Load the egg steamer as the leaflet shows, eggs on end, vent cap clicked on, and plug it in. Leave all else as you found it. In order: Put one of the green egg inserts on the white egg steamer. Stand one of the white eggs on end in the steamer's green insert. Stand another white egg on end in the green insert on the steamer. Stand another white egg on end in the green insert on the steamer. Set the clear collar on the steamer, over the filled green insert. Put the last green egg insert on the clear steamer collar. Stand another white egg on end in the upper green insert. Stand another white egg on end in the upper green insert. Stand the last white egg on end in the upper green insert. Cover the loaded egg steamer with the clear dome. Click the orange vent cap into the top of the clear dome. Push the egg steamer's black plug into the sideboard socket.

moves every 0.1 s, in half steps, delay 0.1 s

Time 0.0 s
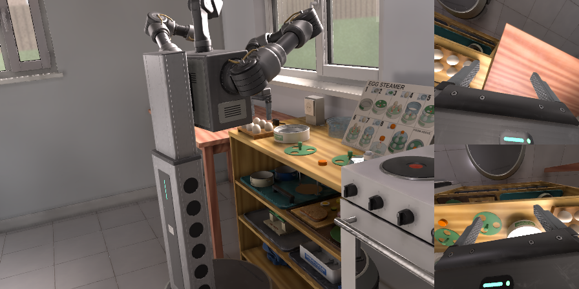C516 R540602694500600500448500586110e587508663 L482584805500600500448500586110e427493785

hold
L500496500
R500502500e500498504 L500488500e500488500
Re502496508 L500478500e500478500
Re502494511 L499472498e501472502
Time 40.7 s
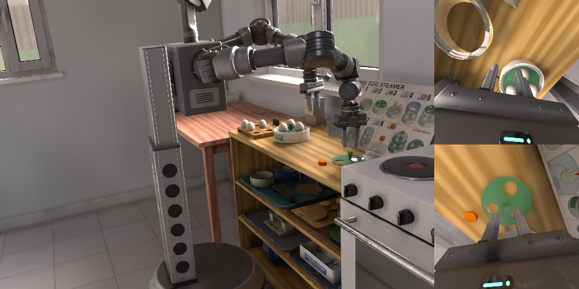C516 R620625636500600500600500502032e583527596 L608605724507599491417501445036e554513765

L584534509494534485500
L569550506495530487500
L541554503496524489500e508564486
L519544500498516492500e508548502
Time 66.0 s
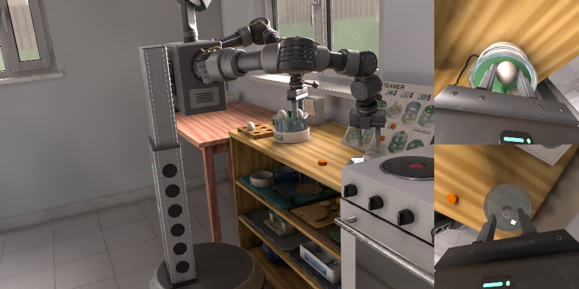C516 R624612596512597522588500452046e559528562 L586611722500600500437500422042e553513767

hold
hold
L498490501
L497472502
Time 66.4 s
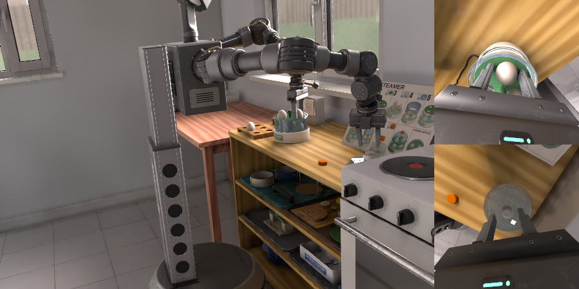C516 R624612596512597522588500452046e559528562 L586611722500600500437500422055e553513767

L488454512498506501500e486458515
L471440526497518502500
L453446539494528501500
L440464552493534500500
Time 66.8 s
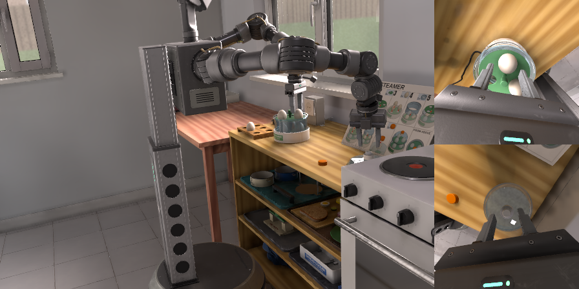C516 R624612595512597523588500452046e559528562 L583603725500600499433499426055e551505771

L435486559491536501500
L432500561491538501500
L433508560491536501500
L432512561491536501500
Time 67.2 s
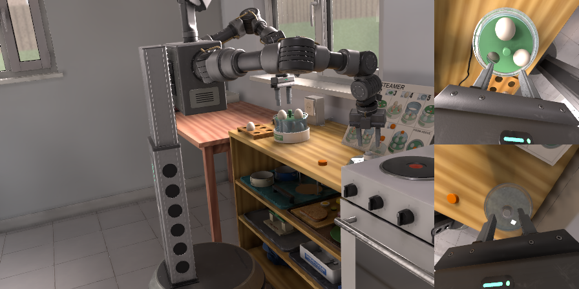C516 R624612596512597522588500452046e559528562 L570598736499600493416495446055e544500789

L432512559491536501500
L432512559492538498500
L433514560492538498500e449506579
L432514561491536496500e443508576
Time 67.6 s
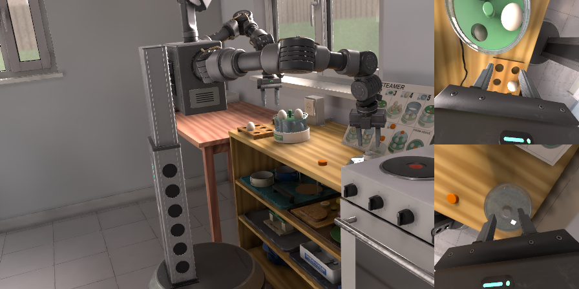C516 R624612596512597522588500452046e559528562 L556601749497599487405494471055e535501807

L432518559489536497500
L434524557491536496500
L440536552491536496500
L448550545491536496500e451570566
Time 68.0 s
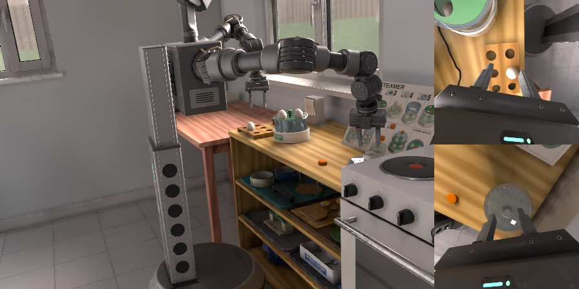C516 R624612596512597523588500452046e559528562 L542605762496598481400495498055e522505824

L462558534491532496500e462576553
L479552519492526495500e480558528
L492536507496516498500e495532512
hold
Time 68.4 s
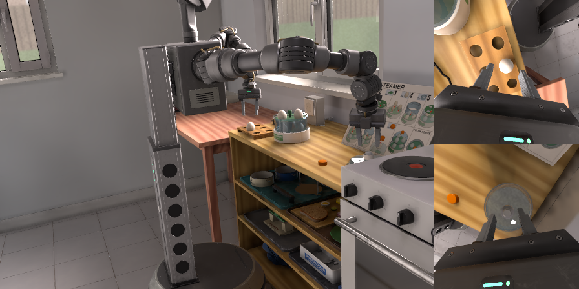C516 R624612596512597522588500452046e559528562 L533615769494597475402499521055e514518835

hold
hold
hold
R498510501 L498516501
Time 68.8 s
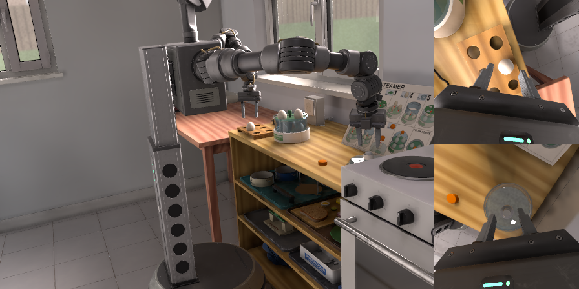C516 R624612595512597522588500452046e559528562 L533617769493597475403500524055e514520835

R500524500 L497532499
R500540500 L499550498
R500546500 L502560499499500498500
R500540500e505510504 L500552500e503552505
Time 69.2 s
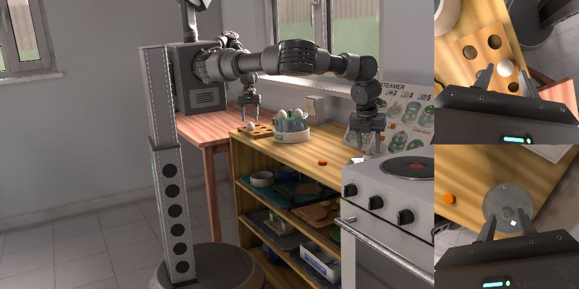C516 R624616596512597522588500452046e559530562 L533622769493597475403499524055e516525835

R500524500 L498534501e498544504
R500510500 L498516501e498524501
Le498508501
R500500500
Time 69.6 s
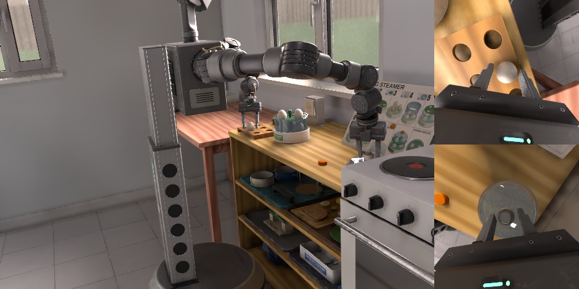C516 R624623596512597522588500452046e561532563 L533632769494597475403500524055e516534835

R500500500500502500484 L499500498500500500486
hold
hold
hold
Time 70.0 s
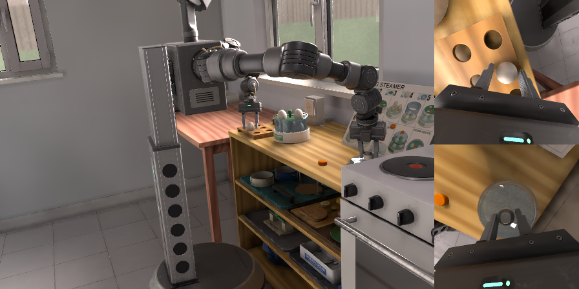C516 R624623596512597522587500451033e560531563 L533632769494597475403500524045e516534836

L500498500500500500497
R498500501502500499496
L500496500
L500480500
R500500500500500500500 L505460497
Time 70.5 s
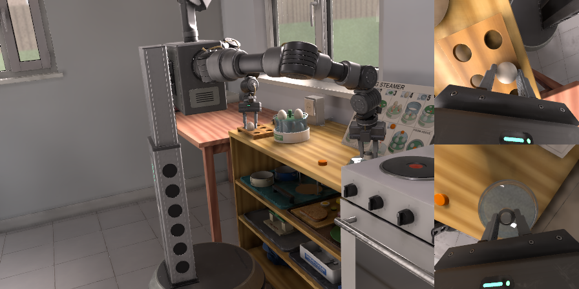C516 R624623596513597523587500451033e560532563 L533631769494597475403500524042e516534836

L522434487500498500500
L542416473
L563420461500496500500
L575434451500494500500
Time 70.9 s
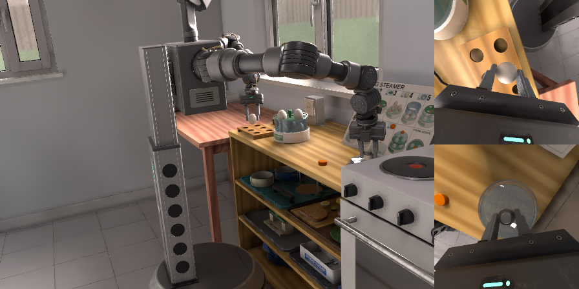C516 R623623596512597522587500452033e560532563 L537619766494597474403500523042e518525834

L584448446e557454436
L589456443500496500500
L591462442500494500500
L593462441500494500500
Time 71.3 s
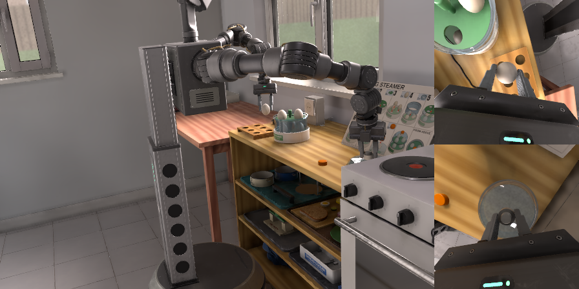C516 R624623596512597522587500452033e560532563 L555607755495597475402500520042e529515821

L591464442
L586468445499496498500
L564488460499496498500
L540510477
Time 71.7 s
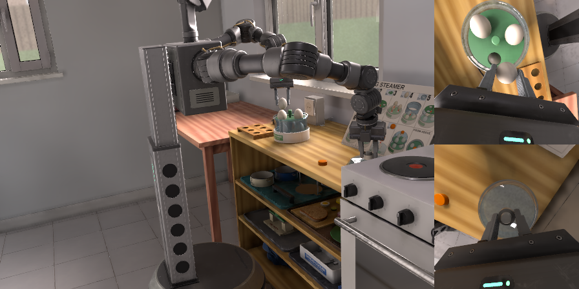C516 R624623596512597522587500451033e560532563 L574599742495597474401500516042e540511806

L516514491
hold
hold
hold
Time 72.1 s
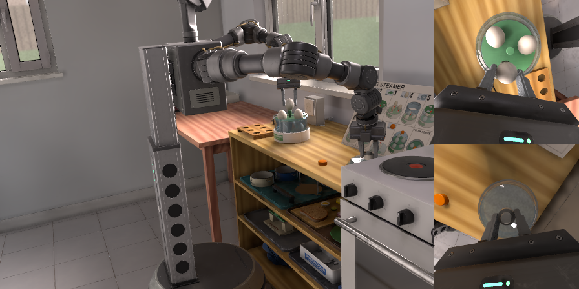C516 R624623596512597522587500451033e560532563 L579601739496597474401500515042e543513801

L498514501
L498528501
L498538501500498500500
L500538500
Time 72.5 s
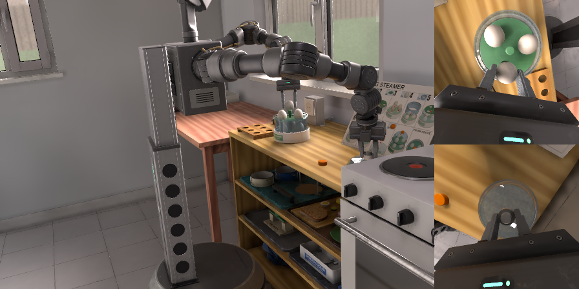C516 R624623596512597522587500451033e560532563 L579604739496597474401500515042e543515801

L500532500
L500520500
hold
L498502501
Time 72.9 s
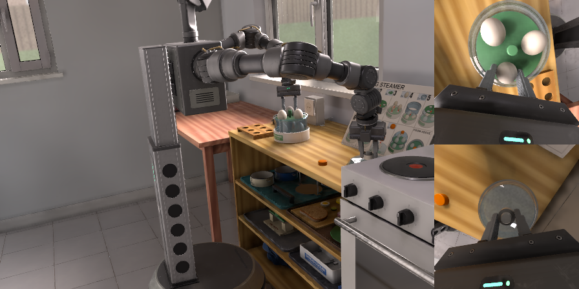C516 R624623596512597522587500451033e560532563 L579610739496597474401500515042e545519801

L498502501
hold
L500500500
hold
hold
hold
L500500500500500500513
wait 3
